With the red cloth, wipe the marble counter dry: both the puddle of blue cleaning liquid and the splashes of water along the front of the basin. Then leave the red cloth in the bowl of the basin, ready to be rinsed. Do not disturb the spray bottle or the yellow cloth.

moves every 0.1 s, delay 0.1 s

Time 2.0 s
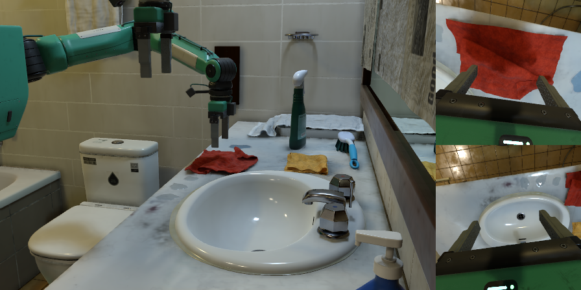C514 R466517472500600500523500597110e403476404 L499577565500600500526500596110e434496627

hold
hold
hold
L498497499
hold
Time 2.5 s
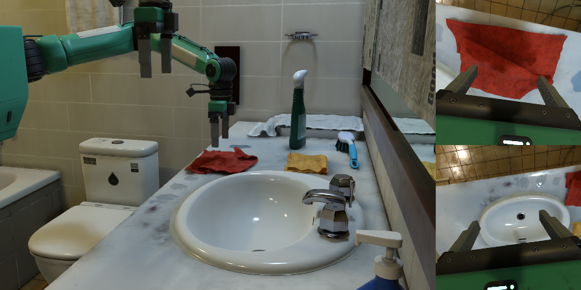C514 R466517472500600500523500597110e403476404 L499577565500600500526500596110e434496627

L498498499
hold
hold
L499507498e503500495
L500516497
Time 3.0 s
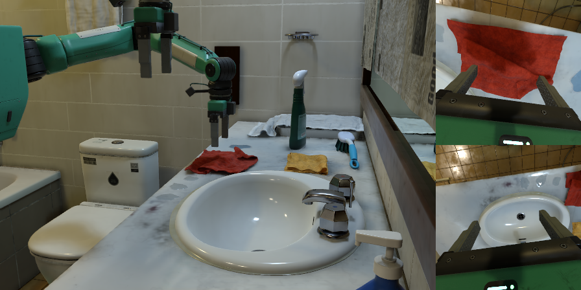C514 R466517472500600500523500597110e403476404 L499576565500600500526500596110e434495627

L501523495
L501526495
L501523497
L500517498
R498499499 L499512499
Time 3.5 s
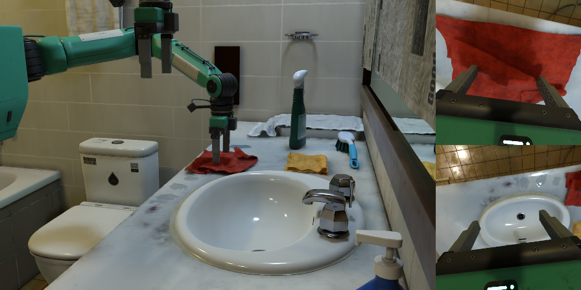C514 R466517472500600500523500597110e403476404 L500589563499600500526500596110e437500624

L498509499
L498505500
hold
hold
L499501500500500500490
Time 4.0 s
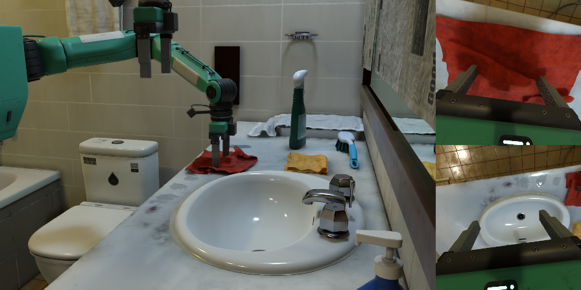C514 R466517472500600500523500597110e403476404 L499592563500600500526500596110e437502623

L499501500500500500490
L499500501500500500490
L499500501500500500490
L499501501500500500490
L499501501500500500490
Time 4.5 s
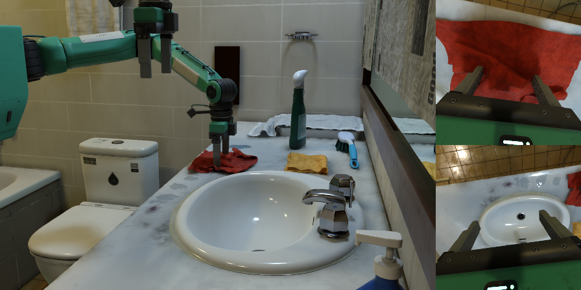C514 R466517472500600500523500597110e403476404 L500592563500600500527500596085e437502624

L499500501500500500490
L499500501500500500490
L499501500500500500490
L499501500500500500490
L499500500500500500490
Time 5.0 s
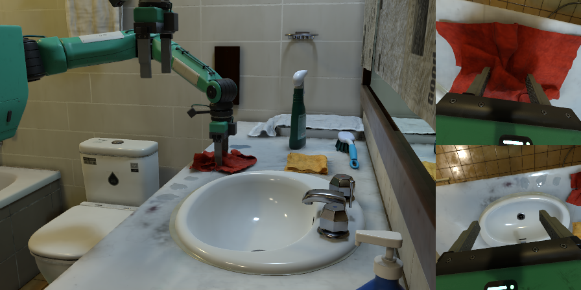C514 R466517472500600500523500597110e403476404 L500592564500600500526500596061e437502624

L499500500500500500490
L498501500500500500490
L498501500500500500490
L499500500500500500490
L499500500500500500490
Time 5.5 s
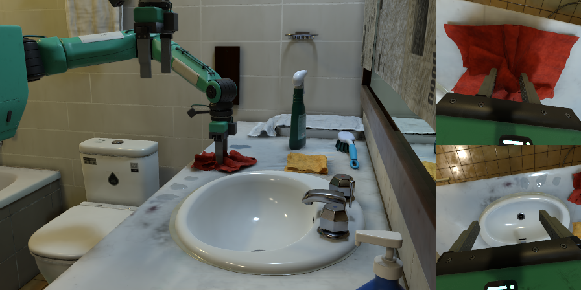C514 R466517472500600500523500597110e403476404 L500592564500600500526500596037e437502624

L499501500501500500490
L499501500501500500490e503497494
L499500500500500500490e503499495
L499500500500500500490
L498501500500500500491
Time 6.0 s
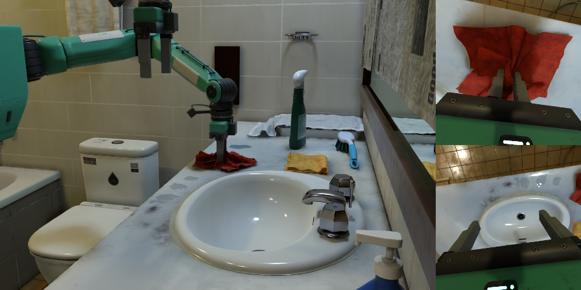C514 R466517472500600500523500597110e403476404 L500592563500600500526500596014e437501623

L498501500500500500493
L499501500500500500495
L499501500500500500495
hold
L499499501
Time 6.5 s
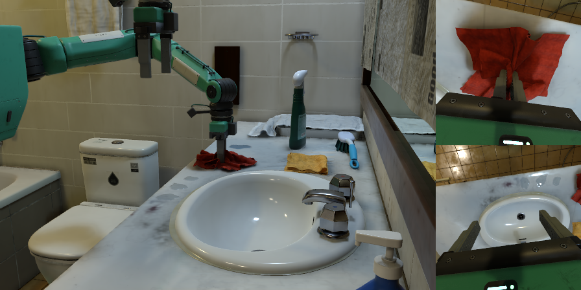C514 R466517472500600500523500597110e403476404 L500592564500600500526500596009e437501624

L499492503
L500483507
L502470512
L504460516e492485508
L506457523
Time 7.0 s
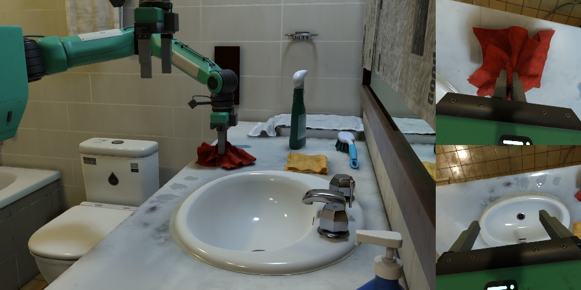C514 R466517472499600500523500597110e403476404 L501583568501600500526500596008e435499626

L508459529
L510468537
L513477542e492497510
L514487546e494500508
L515493548e497504506
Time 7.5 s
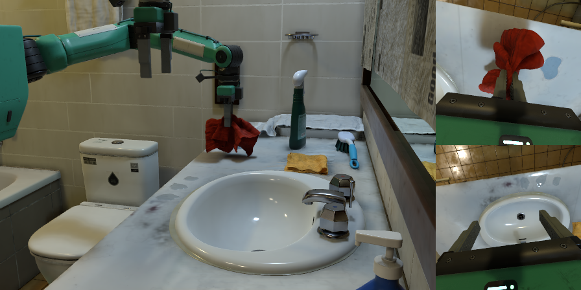C514 R466517472500600500523500597110e403476404 L506567586500600499526501596008e429494634

L515497548e498507505
L515499548e500507503
L515499548e503507500
L515500547e504508498
L513505544e506510496
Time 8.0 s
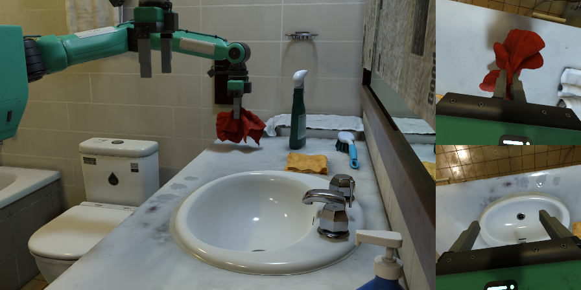C514 R466517472500600500523500597110e403476404 L515566611500600499526501596008e426497637

L510511537
L506514526
L504513516
L501507507
hold
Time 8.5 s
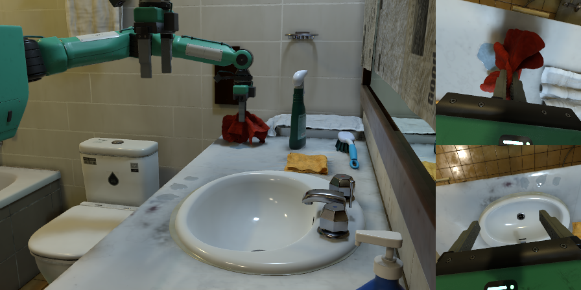C514 R466517472500600500523500597110e403476404 L520573627500600499526501596008e428502637

hold
hold
hold
hold
hold
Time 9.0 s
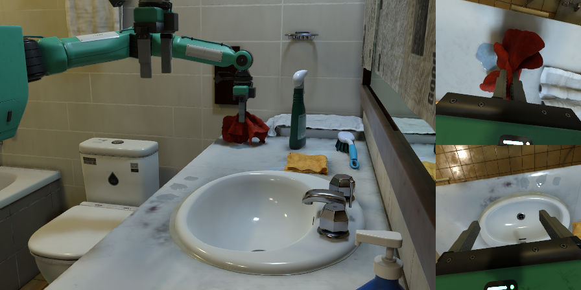C514 R466517472500600500523500597110e403476404 L520573627500600500526500596008e428502637

L499499498
hold
hold
hold
hold
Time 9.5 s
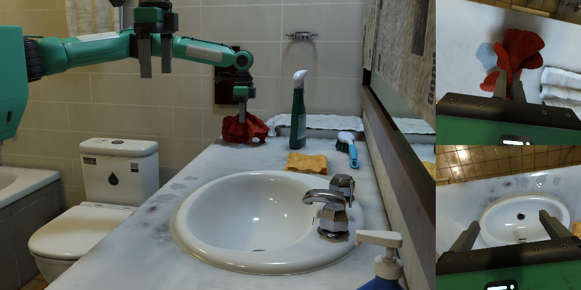C514 R466517472500600500523500597110e403476404 L520573626500600500526500596008e428502637

L496505493
L495513486
L494520481
L493522478
L492524477e506505494
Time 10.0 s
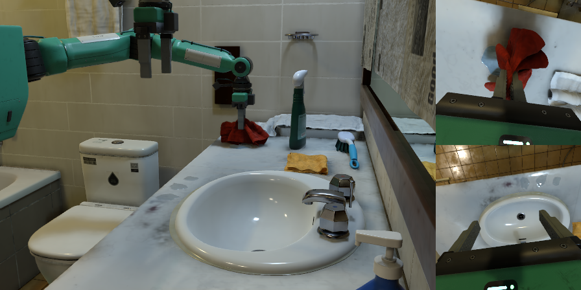C514 R466517472500600500523500597110e403476404 L518580621500600500526500596008e428504637

L492521477
L493513477
L493506478
L493502480
L493500481
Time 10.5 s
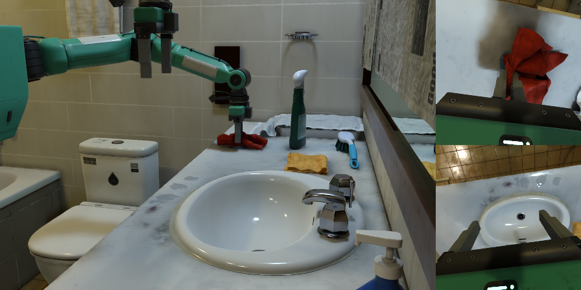C514 R466517472500600500523500597110e403476404 L515588609500600500526500596008e429505636

L493499481
L493499481
L493500481
L492499481e506497493
L492499481
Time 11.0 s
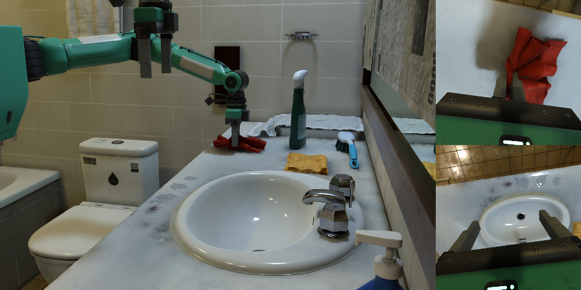C514 R466517472500600500523500597110e403476404 L512589599500600500526500596008e430505635

L491499480
L491499480
L491499480
L490499480
L489499480
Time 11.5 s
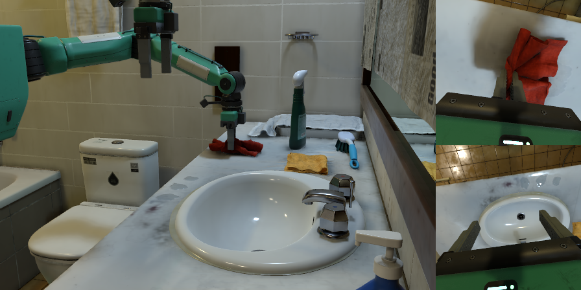C514 R466517472500600500523500597110e403476404 L508589589500600500526500596008e431503633

L489499480e505495492
L489499480e505495492
L489498480
L488499481
L488500480
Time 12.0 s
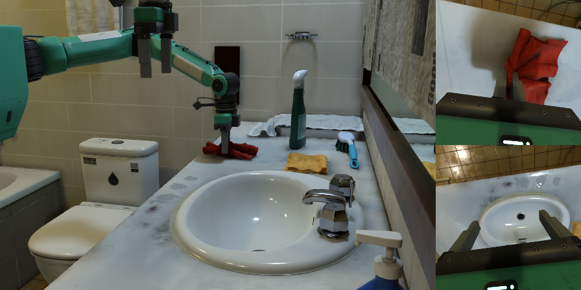C514 R466517472500600500523500597110e403476404 L503589579500600500526500596008e432501631

L488499480
L488499480
L488499480
R497499496 L489499480
R496499491 L488499480e507497489
